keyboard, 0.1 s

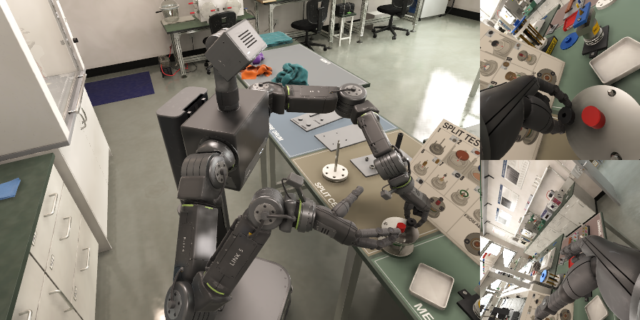R 216 443 404, 91 -5 40, 40 27 -88, 81, tips 13 -10 103, 18 89 104, 3 90 105, -11 90 102, -24 88 86. L 463 759 645, 1 100 0, -88 1 47, 5, tips -1 -27 105, 26 -51 105, 5 -38 58, -8 -35 51, -18 -34 47. Base. Camera 852, -5 60 80, 100 8 0

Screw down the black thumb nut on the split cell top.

L> z5 thumb 2 3 0 index -2 -2 0
